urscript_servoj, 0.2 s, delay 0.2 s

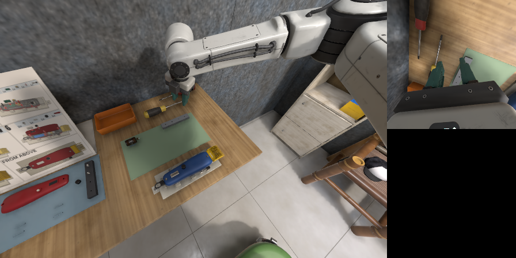R joints 43 95 -102 107 81 -72 -56, 902 14 931, 18 0 -98, -84 -52 -15, 39. Torso joints 391. Base. Head -28 54. Camera 507 161 1302, 51 -27 -81, -47 -88 0
servoj([0.7585, 1.6506, -1.7811, 1.8644, 1.4223, -1.2645, -0.9746])
rq_move(149)
set_torso([0.391])
set_base([0.000, 0.000, 0.0000])
set_head([-0.4882, 0.9502])

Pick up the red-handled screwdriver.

servoj([0.7587, 1.5941, -1.7599, 1.5493, 1.4086, -1.1999, -0.8902])
set_base([0.000, 0.000, -0.0001])
